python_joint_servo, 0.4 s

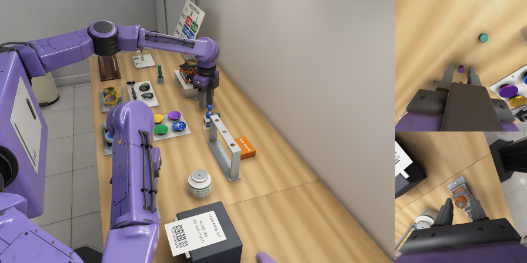R joints 70 54 113 136 40 129 146, 343 -148 75, 0 0 -100, -92 38 0, 40. L joints 95 24 68 47 -44 -95 -10, 663 251 20, -1 0 -100, -86 -51 1, 35. Torso joints 653. Base. Camera 308 -641 626, 27 74 -61, 94 -35 -1
right.servo_j([1.213, 0.939, 1.968, 2.379, 0.691, 2.247, 2.546])
right.gripper.move(0.040)
left.servo_j([1.664, 0.425, 1.189, 0.829, -0.769, -1.657, -0.174])
left.gripper.move(0.035)
torso.move(0.653)
base.move(0.000, 0.000, 0.000)

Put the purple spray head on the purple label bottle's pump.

right.servo_j([1.364, 0.967, 1.822, 2.376, 0.822, 2.114, 1.587])
left.servo_j([1.657, 0.431, 1.184, 0.840, -0.786, -1.629, -0.180])
left.gripper.move(0.000)
